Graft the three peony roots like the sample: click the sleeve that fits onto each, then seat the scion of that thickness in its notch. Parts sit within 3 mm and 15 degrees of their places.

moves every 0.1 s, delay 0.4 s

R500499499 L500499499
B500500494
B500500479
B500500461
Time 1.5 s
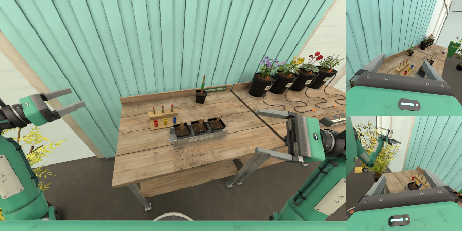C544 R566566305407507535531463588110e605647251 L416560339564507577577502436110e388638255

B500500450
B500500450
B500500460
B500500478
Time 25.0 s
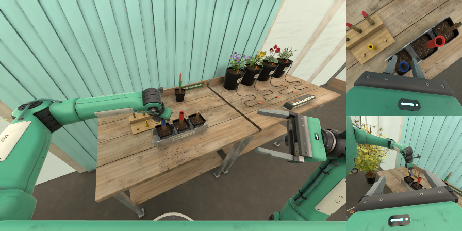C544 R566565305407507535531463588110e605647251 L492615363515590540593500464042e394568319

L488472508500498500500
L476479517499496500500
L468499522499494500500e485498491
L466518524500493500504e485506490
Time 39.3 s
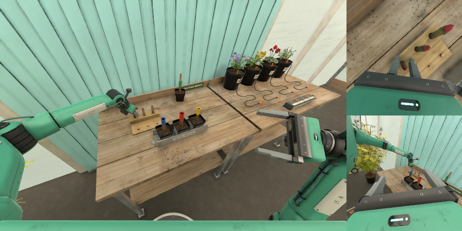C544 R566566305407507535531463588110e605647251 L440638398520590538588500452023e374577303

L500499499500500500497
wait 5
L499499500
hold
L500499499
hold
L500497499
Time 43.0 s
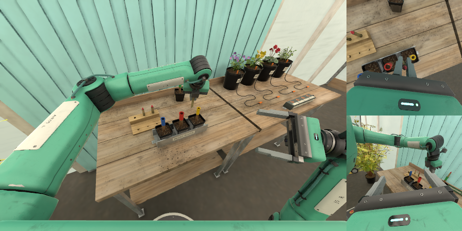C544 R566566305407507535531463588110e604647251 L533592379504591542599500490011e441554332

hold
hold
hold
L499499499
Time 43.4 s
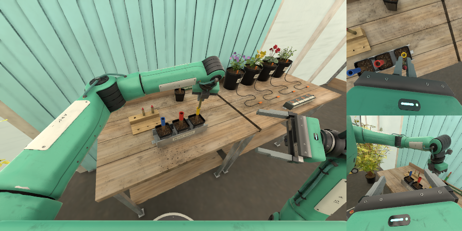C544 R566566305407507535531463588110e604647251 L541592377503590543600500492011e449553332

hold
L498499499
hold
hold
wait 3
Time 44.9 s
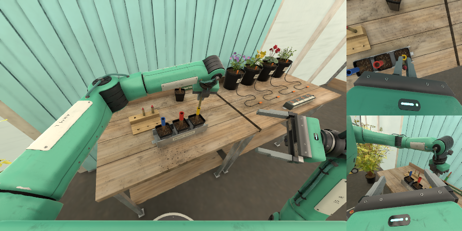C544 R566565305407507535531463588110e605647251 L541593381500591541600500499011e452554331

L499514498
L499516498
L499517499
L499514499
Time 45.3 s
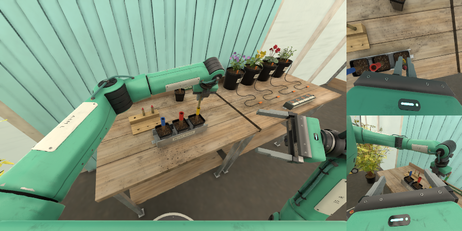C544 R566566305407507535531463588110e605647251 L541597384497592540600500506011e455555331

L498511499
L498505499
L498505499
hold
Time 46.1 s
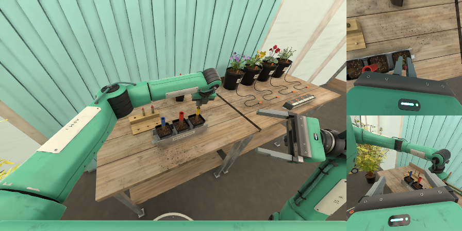C544 R566566305407507535531463588110e605647251 L541606384498591541600500505011e454560332

L499498500
L499489498
L499477498
L497466499
L495460501
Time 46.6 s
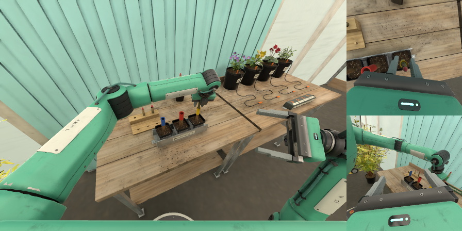C544 R566566305407507535531463588110e605647251 L541608384498592540600500505032e454561331

L483467505
L466483511501500500500
L453498515501501500500
L449506517
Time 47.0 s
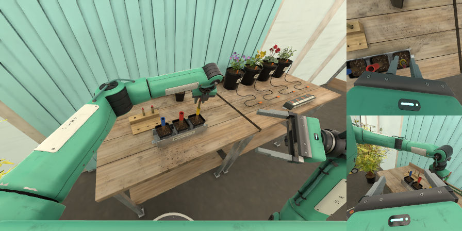C544 R566565305407507535531463588110e605647251 L541599384498592540600500505032e454557331

L451510516500501500503
L453512515500501500500
L454514515501502500500
L453516516
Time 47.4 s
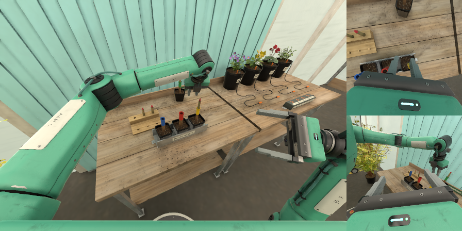C544 R566566305407507535531463588110e604647251 L528591389498591541600500505032e443553332

L453518516500501500504
L454519515500501500500
L456522515
L457524514501501500500
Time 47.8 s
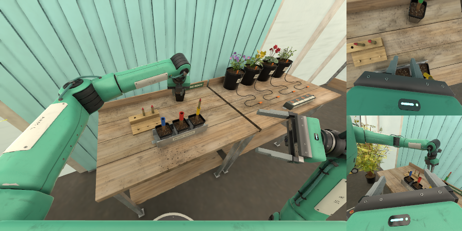C544 R566566305407507535531463588110e605647251 L508596396499591541600500503035e426556331

L459526513
L462528512501501500500
L468527510500501500500
L477523507500501500500
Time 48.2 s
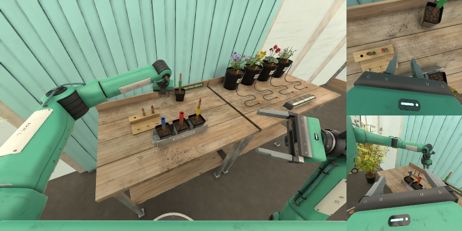C544 R566565305407507535531463588110e605647251 L489605404500591541600500501039e412562328

L486517504
L492510502
L496505500
hold
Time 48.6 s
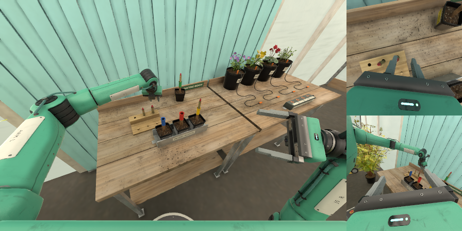C544 R566565305407507535531463588110e605647251 L473617409500591542600500500039e403568324

hold
hold
hold
hold
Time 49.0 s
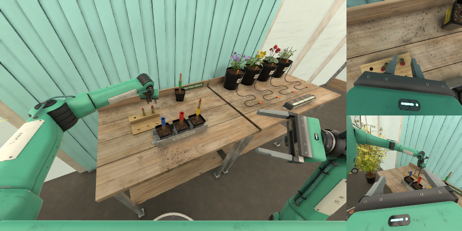C544 R566565305407507535531463588110e605647251 L469623411500591542600500499039e401571323

hold
L500498499
hold
L500499499
hold
L500501499
L499510498
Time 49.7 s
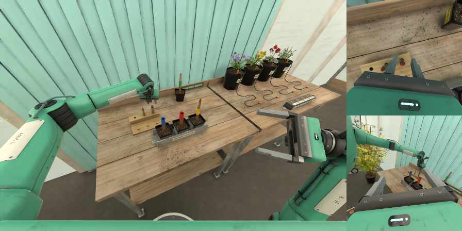C544 R566565305407507535531463588110e605647251 L469623411500591542600500499039e401571323

L498519497
L498525498
L498525498500500500494
L499522498
L499517499
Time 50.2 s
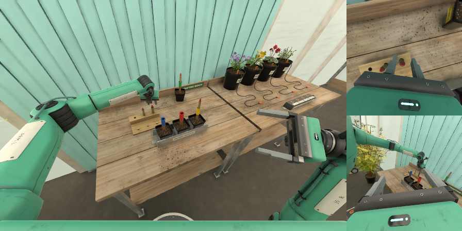C544 R566565305407507535531463588110e605647251 L469626411500591542600500499039e401571323

L500509499
L500502499
hold
L500499499500500500482
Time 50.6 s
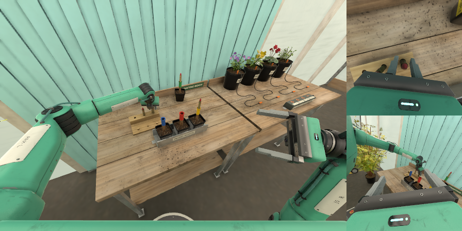C544 R566565305407507535531463588110e605647251 L468636410500591542600500499033e402577322

hold
hold
L499499499501500500496
hold
L499499498500500500500
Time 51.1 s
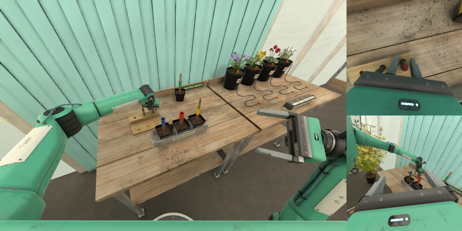C544 R566565305407507535531463588110e605647251 L468638410500591542600500499023e402578322

hold
L500499499
hold
L500492499
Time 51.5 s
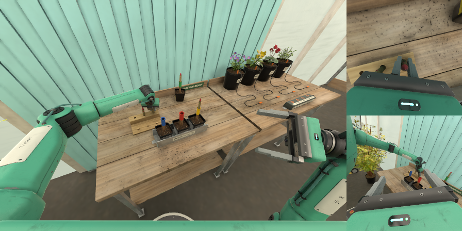C544 R566565305407507535531463588110e605647251 L468638410500591542600500499017e402578322

L500481499
L501470498
L502465496500501500500
L509462489500504500500
L520461480500509500500
L528462473500513500500
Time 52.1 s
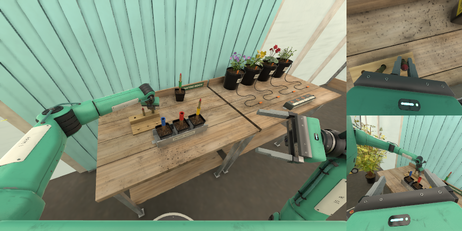C544 R566565305407507535531463588110e605647251 L468635410500591542600500499017e402576322

L531464470500515500500e500483502
L532467469499515500500e503483503
L534469467499515500500
L535471466500515499500
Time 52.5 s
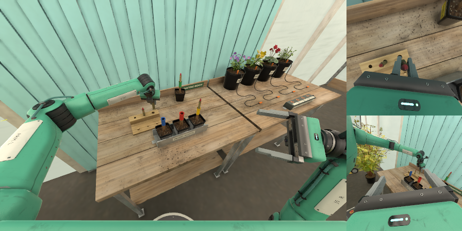C544 R566565305407507535531463588110e605647251 L473619406503591542600500493017e400570322

L535472466500515499500
L535475465499514500500
L536478464499514500500
L534483466500513500500
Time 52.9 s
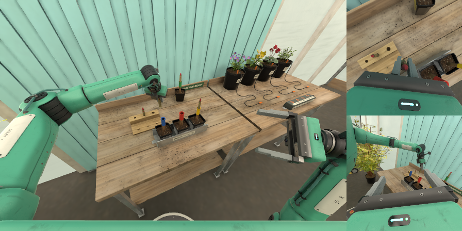C544 R566565305407507535531463588110e605647251 L487605393512591540596501471017e400562323

L529490470500512500500
L522495477500508500500
L514499485
L507500491
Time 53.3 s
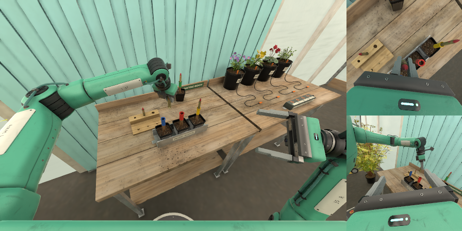C544 R566565305407507535531463588110e605647251 L503594378521591537587500451017e405558325

hold
hold
hold
L499499499500501500500
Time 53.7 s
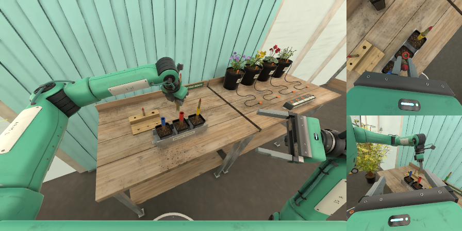C544 R566566305407507535531463588110e605647251 L513592368524591534580501441017e410557327

hold
hold
hold
hold
hold
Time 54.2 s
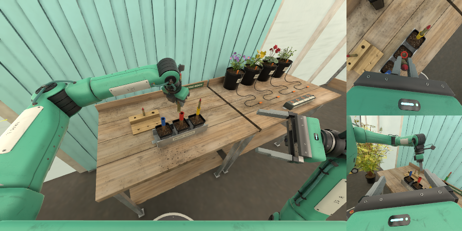C544 R566566305407507535531463588110e605647251 L513592368525591534580501440017e411557327

hold
L498500499
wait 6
L506501506498498501500
L512503513496496502500
L512505512496496502500
L507507508498498501500
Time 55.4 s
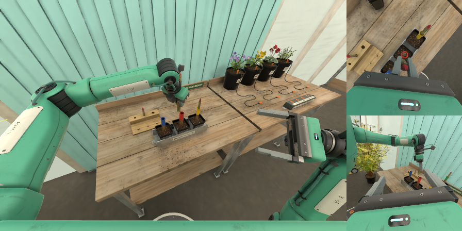C544 R566566305407507535531463588110e605647251 L513592368525591534580501440017e410557327

L502509503
L499511499500500500500
L498513498
L499515499
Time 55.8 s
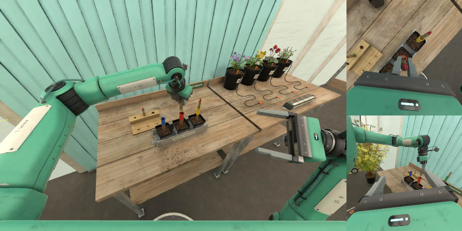C544 R566566305407507536531463588110e605647251 L517594372521593530582500443017e417557329

L500516499
L499515499
L499513499
L499510499
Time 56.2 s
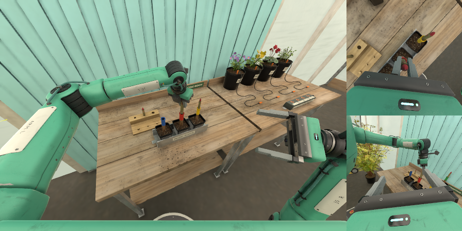C544 R566565305407507535531463588110e605647251 L518599373521593530583500444017e418559329

L499505499
hold
hold
L499504499499500500521
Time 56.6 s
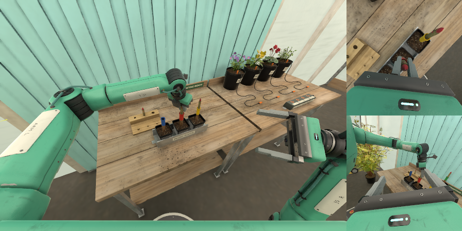C544 R566566305407507535531463588110e605647251 L518606373521593530583500444017e418563329

hold
hold
hold
L499495498
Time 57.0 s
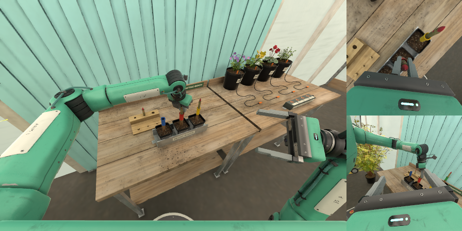C544 R566566305407507535531463588110e605647251 L518606373521593530583500444017e418564329

L499484499
L499472500
L497462500
L493459501501499500500
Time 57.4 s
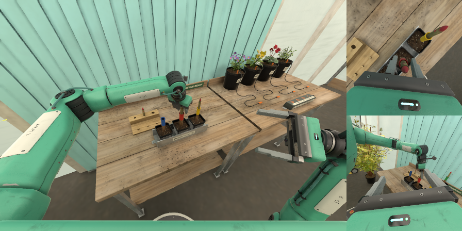C544 R566565305407507535531463588110e605647251 L518607373521593529583499444038e418564329

L481465508501493500500
L468477514501486500500
L459489518501483500500e480491494
L458497519501482500500e479494493
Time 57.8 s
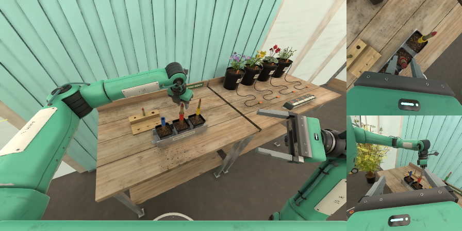C544 R566566305407507535531463588110e605647251 L517597373521593529583499444038e418559329

L457504519501482500500
L459509518501482500500
L460513518501482500500
L461516517501482500500
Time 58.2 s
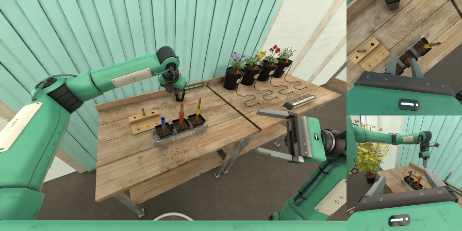C544 R566566305407507535531463588110e605647251 L506587379515593534591500459038e412553327

L462519516501482501500
L463521516501482501500
L465524515501483500500
L466526514501483500500
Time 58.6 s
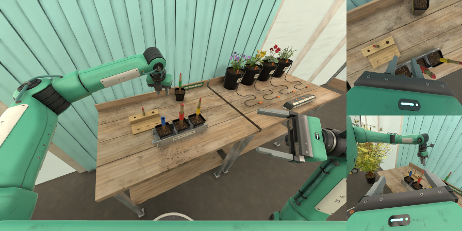C544 R566565305407507535531463588110e605647252 L488590387506592538599500485038e403553324

L468527513501482500500
L470529512501482500500
L472530511501483500500
L474530510501484501500
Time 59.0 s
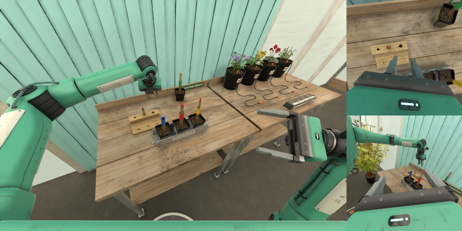C544 R566565305407507535531463588110e605647252 L472599395495592539599500512038e398558322

L479525508501487501500
L485520505501491500500
L490513503501495500500
L494508501
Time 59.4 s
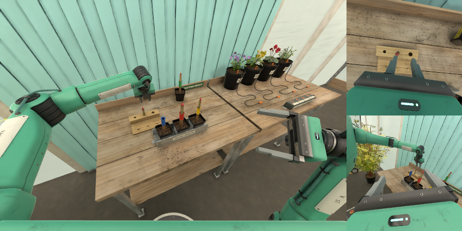C544 R566565305407507535531463588110e605647251 L459612401485592537593500537038e396564321

hold
hold
hold
hold
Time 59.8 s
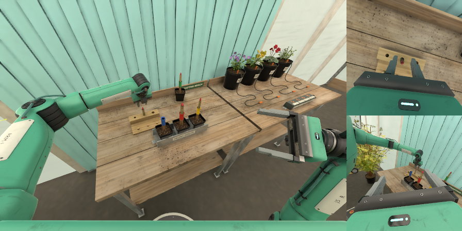C544 R566565305407507535531463588110e606647251 L452622404479591535586500551038e396568320

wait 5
L500499499
hold
hold
L500509498
L500520497
L500526498
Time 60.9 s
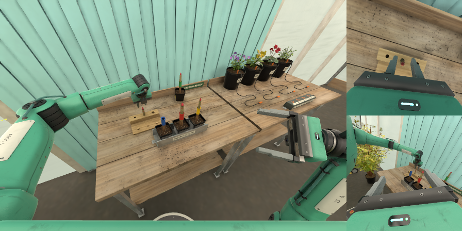C544 R566565305407507535531463588110e605647251 L452623404479591535586500551038e396568320

L500525499500500500492
L500522498
L500517498
L499509499
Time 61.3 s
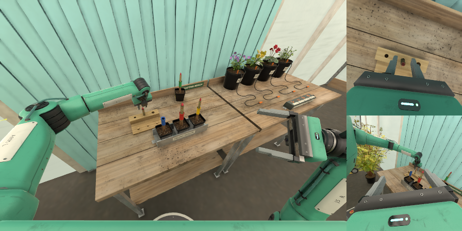C544 R566565305407507535531463588110e605647252 L452628403479591535586500551038e396570320

hold
L500499499
L500499499500500500482
hold
